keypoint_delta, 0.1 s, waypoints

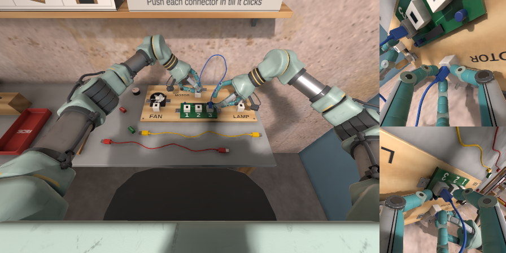R 120 446 440, -66 75 4, -75 -66 -3, 43, tips 0 -29 146, 26 15 146, -26 14 147. L 31 460 542, 65 76 -1, -76 65 0, 22, tips 0 23 147, 15 -8 148, -15 -8 148. Base. Head 0 54. Camera 520, 0 82 58, 100 0 0

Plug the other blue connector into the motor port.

R499500500505503500498497500t500500500i500500500m500500500 L499502499518484501484513500t500484492i481510487m519510487 B500499500 E499499
